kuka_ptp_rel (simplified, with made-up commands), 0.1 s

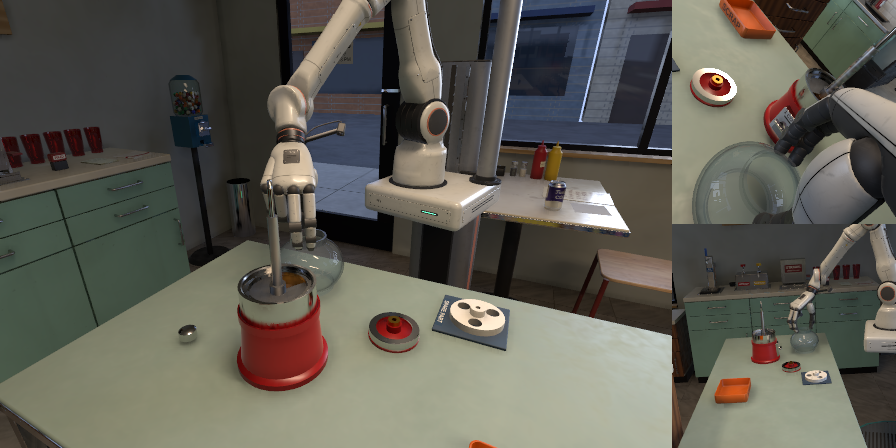R joints 20 10 130 49 46 -122, 514 -20 135, -1 3 -100, 73 68 1, 71, tips 22 18 177, 33 112 178, 8 109 177, -14 61 80, -31 60 72. Torso joints 589. Base. Camera 1019 505 450, -70 -61 -38, -65 76 -1

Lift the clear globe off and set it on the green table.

PTP_REL {A1 -0.05, A2 0.31, A3 -0.13, A4 -0.12, A5 -0.09, A6 0.18}
GRIP(56.1)
